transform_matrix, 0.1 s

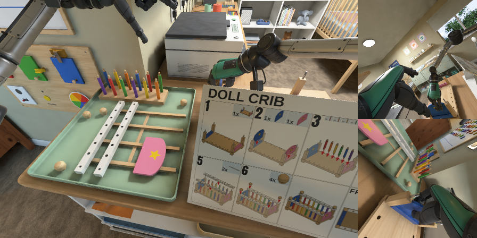R 690 -15 104, 37 3 -93, 11 99 8, 6, tips 14 34 125, 24 54 126, 7 55 125, -10 43 56, -22 42 51. L 604 164 343, 12 -66 -74, -16 72 -67, 95, tips 15 7 124, 23 -101 126, 6 -104 126, -10 -41 66, -22 -39 60. Base. Head 11 34. Camera 169 18 459, 69 16 -71, 19 -98 -4
right matrix: -0.923 0.107 0.370 0.690 0.127 0.991 0.031 -0.015 -0.363 0.076 -0.929 0.104; gripper: 0.006; thumb: 0.014 0.034 0.125; index: 0.024 0.054 0.126; middle: 0.007 0.055 0.125; ring: -0.010 0.043 0.056; little: -0.022 0.042 0.051
left matrix: -0.979 -0.164 0.124 0.604 -0.205 0.720 -0.663 0.164 0.019 -0.674 -0.738 0.343; gripper: 0.095; thumb: 0.015 0.007 0.124; index: 0.023 -0.101 0.126; middle: 0.006 -0.104 0.126; ring: -0.010 -0.041 0.066; little: -0.022 -0.039 0.060
base: 0.000 0.000 0.000
head: 0.199 0.599

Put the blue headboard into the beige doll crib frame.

right matrix: -0.923 0.107 0.370 0.691 0.128 0.991 0.031 -0.015 -0.363 0.076 -0.929 0.105; gripper: 0.010; thumb: 0.015 0.032 0.125; index: 0.024 0.057 0.126; middle: 0.007 0.058 0.125
left matrix: -0.985 -0.145 0.092 0.570 -0.172 0.818 -0.549 0.166 0.004 -0.557 -0.830 0.299; thumb: 0.015 0.008 0.124; index: 0.023 -0.102 0.125; middle: 0.006 -0.101 0.125; little: -0.021 -0.039 0.060
